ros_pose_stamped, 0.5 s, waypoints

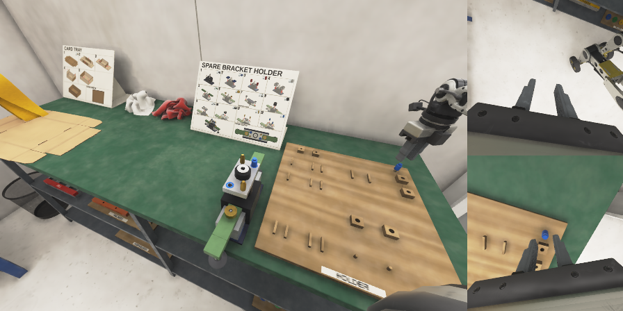R 343 -702 879, 0 0 -100, -21 -98 0, 29. L 291 435 979, -1 0 -100, -62 -79 0, 36. Base. Head -20 40. Camera 120 -29 1255, 72 -26 -65, -34 -94 0
right_pose: {position: {x: 0.3432, y: -0.7022, z: 0.8790}, orientation: {x: 0.995, y: -0.104, z: 0.001, w: 0.001}}
right_gripper: {position: 0.0294}
left_pose: {position: {x: 0.2909, y: 0.4354, z: 0.9786}, orientation: {x: 0.945, y: -0.326, z: -0.003, w: 0.001}}
left_gripper: {position: 0.0359}
base: {forward: 0.0000, left: 0.0000, turn_left: 0.000}
head: {pan: -0.350, tilt: 0.701}

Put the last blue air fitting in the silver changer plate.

right_pose: {position: {x: 0.3412, y: -0.7014, z: 0.8375}, orientation: {x: 0.995, y: -0.104, z: 0.001, w: 0.001}}
left_pose: {position: {x: 0.2908, y: 0.4354, z: 0.9786}, orientation: {x: 0.945, y: -0.326, z: -0.004, w: 0.001}}
